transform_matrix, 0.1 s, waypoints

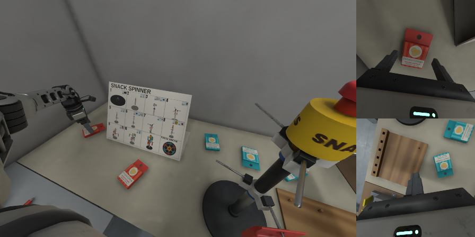R 415 -415 163, -21 37 -91, 87 50 0, 0. L 401 656 46, 4 -3 -100, -51 -86 0, 90. Base. Head 20 40. Camera 119 29 503, 72 26 -64, 34 -94 0
right matrix: -0.453 0.867 -0.209 0.415 0.784 0.499 0.369 -0.415 0.425 0.003 -0.905 0.163; gripper: 0.000
left matrix: 0.857 -0.514 0.044 0.401 -0.513 -0.858 -0.028 0.656 0.053 0.001 -0.999 0.046; gripper: 0.090
base: 0.000 0.000 0.000
head: 0.348 0.700

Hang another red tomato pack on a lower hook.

right matrix: -0.453 0.867 -0.210 0.416 0.784 0.499 0.369 -0.414 0.425 0.003 -0.905 0.164
left matrix: 0.852 -0.521 0.044 0.403 -0.520 -0.853 -0.029 0.657 0.052 0.002 -0.999 0.028
head: 0.336 0.699
